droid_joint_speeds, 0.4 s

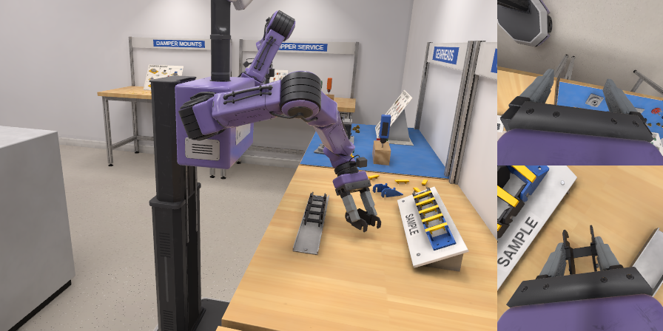R joints 111 19 51 105 44 96 107, 524 -153 71, 41 -46 -79, -75 -66 0, 55. L joints 154 6 -102 110 53 -85 -88, 78 613 305, 0 0 -100, 0 100 0, 94. Torso joints 741. Base. Camera 425 -1237 537, -21 93 -30, 97 22 2

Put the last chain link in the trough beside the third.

[0.18, 0.29, -0.09, 0.48, -0.23, -0.35, -0.24, 0.52, 0.00, 0.00, 0.00, 0.00, 0.00, 0.00, 0.00, 0.00, 0.000, 0.000, 0.000, 0.000]
